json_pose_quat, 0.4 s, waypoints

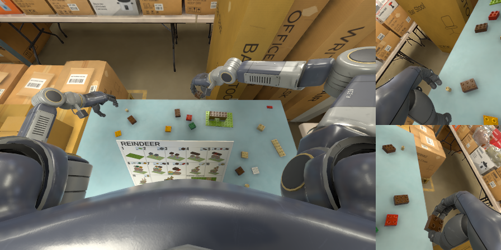R 523 -53 939, 0 0 -100, 61 79 0, 26, tips 15 24 124, 24 64 126, 6 65 125, -10 41 57, -22 41 52. L 443 401 913, 0 0 -100, -82 57 0, 60, tips 15 -9 124, 24 -84 126, 6 -84 125, -10 -40 66, -22 -39 59. Base. Head 0 66. Camera 94 2 1508, 40 0 -91, 0 -100 0
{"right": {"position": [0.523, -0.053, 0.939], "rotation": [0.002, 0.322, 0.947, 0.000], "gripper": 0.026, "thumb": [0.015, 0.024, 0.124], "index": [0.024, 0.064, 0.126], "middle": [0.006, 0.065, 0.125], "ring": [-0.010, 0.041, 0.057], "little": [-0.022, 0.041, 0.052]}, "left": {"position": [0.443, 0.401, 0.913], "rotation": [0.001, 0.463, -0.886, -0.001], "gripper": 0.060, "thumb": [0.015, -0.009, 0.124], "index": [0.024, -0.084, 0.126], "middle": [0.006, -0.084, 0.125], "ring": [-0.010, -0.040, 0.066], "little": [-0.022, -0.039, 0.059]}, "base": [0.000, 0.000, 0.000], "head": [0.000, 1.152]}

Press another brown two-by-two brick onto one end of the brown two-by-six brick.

{"right": {"position": [0.473, -0.113, 0.939], "rotation": [-0.005, 0.180, 0.984, 0.000], "gripper": 0.011, "thumb": [0.019, 0.057, 0.112], "index": [0.021, 0.046, 0.120], "middle": [0.005, 0.050, 0.119], "ring": [-0.011, 0.042, 0.056], "little": [-0.022, 0.042, 0.051]}, "left": {"position": [0.442, 0.400, 0.913], "rotation": [-0.001, 0.460, -0.888, 0.003], "gripper": 0.061, "thumb": [0.015, -0.008, 0.124], "index": [0.024, -0.084, 0.125], "little": [-0.021, -0.039, 0.059]}, "base": [-0.001, -0.001, 0.000], "head": [-0.003, 1.144]}
